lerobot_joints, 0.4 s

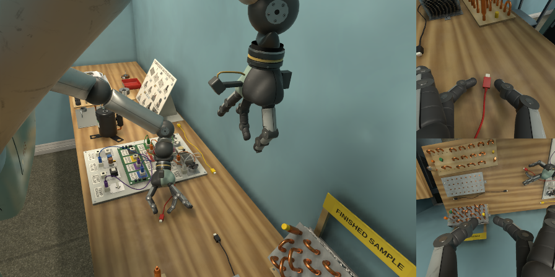R joints 141 20 -127 94 -72 46 65, 539 -145 523, 0 0 -100, 0 100 0, 27, tips 0 -23 145, 23 103 129, 0 21 147, -23 103 129. L joints 45 44 -79 66 -61 32 79, 423 191 36, -24 -74 -63, -93 36 -6, 32, tips 0 25 145, 23 -99 132, 0 -24 147, -23 -103 129. Torso joints 926. Base. Camera 268 -537 807, 34 78 -53, 92 -38 5
{"right_j1.pos": 140.7, "right_j2.pos": 19.9, "right_j3.pos": -126.5, "right_j4.pos": 93.8, "right_j5.pos": -72.4, "right_j6.pos": 45.6, "right_j7.pos": 65.4, "right_grip.pos": 21, "right_thumb_x.pos": 0.0, "right_thumb_y.pos": -22.8, "right_thumb_z.pos": 144.7, "right_index_x.pos": 23.0, "right_index_y.pos": 102.7, "right_index_z.pos": 129.0, "right_middle_x.pos": 0.0, "right_middle_y.pos": 21.4, "right_middle_z.pos": 146.6, "right_ring_x.pos": -23.0, "right_ring_y.pos": 102.7, "right_ring_z.pos": 129.0, "left_j1.pos": 44.9, "left_j2.pos": 44.5, "left_j3.pos": -78.6, "left_j4.pos": 66.4, "left_j5.pos": -61.3, "left_j6.pos": 31.6, "left_j7.pos": 79.4, "left_grip.pos": 25, "left_thumb_x.pos": 0.0, "left_thumb_y.pos": 25.2, "left_thumb_z.pos": 144.8, "left_index_x.pos": 23.0, "left_index_y.pos": -99.0, "left_index_z.pos": 132.3, "left_middle_x.pos": 0.0, "left_middle_y.pos": -24.3, "left_middle_z.pos": 146.6, "left_ring_x.pos": -23.0, "left_ring_y.pos": -103.0, "left_ring_z.pos": 128.7, "t1.pos": 926.4, "forward.pos": 0.0, "left.pos": 0.0, "turn_left.pos": 0.0}

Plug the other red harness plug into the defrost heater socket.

{"right_j1.pos": 140.7, "right_j2.pos": 19.9, "right_j3.pos": -126.5, "right_j4.pos": 93.8, "right_j5.pos": -72.4, "right_j6.pos": 45.6, "right_j7.pos": 65.4, "right_grip.pos": 21, "right_thumb_x.pos": 0.0, "right_thumb_y.pos": -22.9, "right_thumb_z.pos": 144.5, "right_index_x.pos": 23.0, "right_index_y.pos": 102.2, "right_index_z.pos": 129.1, "right_middle_x.pos": 0.0, "right_middle_y.pos": 21.3, "right_middle_z.pos": 146.7, "right_ring_x.pos": -23.0, "right_ring_y.pos": 102.2, "right_ring_z.pos": 129.1, "left_j1.pos": 44.5, "left_j2.pos": 41.8, "left_j3.pos": -80.1, "left_j4.pos": 61.6, "left_j5.pos": -60.6, "left_j6.pos": 32.7, "left_j7.pos": 77.1, "left_grip.pos": 25, "left_thumb_x.pos": 0.0, "left_thumb_y.pos": 26.0, "left_thumb_z.pos": 144.7, "left_index_x.pos": 23.0, "left_index_y.pos": -103.4, "left_index_z.pos": 128.0, "left_middle_x.pos": 0.0, "left_middle_y.pos": -24.5, "left_middle_z.pos": 146.0, "left_ring_x.pos": -23.0, "left_ring_y.pos": -102.9, "left_ring_z.pos": 128.8, "t1.pos": 926.4, "forward.pos": 0.1, "left.pos": 0.1, "turn_left.pos": 0.0}
